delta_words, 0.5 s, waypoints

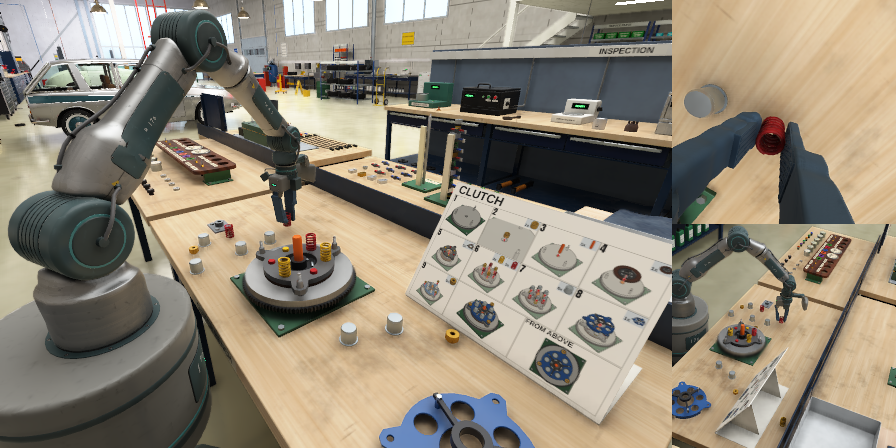R -153 447 1021, 0 100 0, 51 0 86, 25. Base. Camera 494, 0 42 91, 100 1 0

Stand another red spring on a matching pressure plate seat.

R right 81 up 86 near 155 tipaway 0 close 25 B500500500
